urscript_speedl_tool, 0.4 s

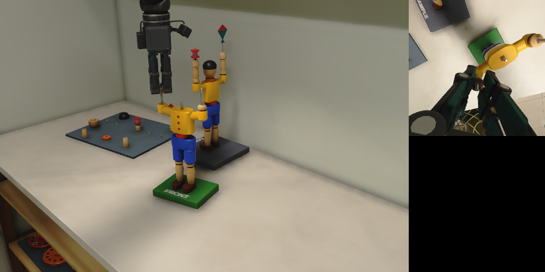R -116 305 1040, 0 100 -1, 18 -1 -98, 16. Base. Camera 598, -1 39 92, 100 3 0

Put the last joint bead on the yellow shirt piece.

speedl(in_tool([0.001, 0.000, 0.060, 0.00, 0.00, 0.00]), a=5)
rq_move(232)
set_base([0.000, 0.000, 0.000])
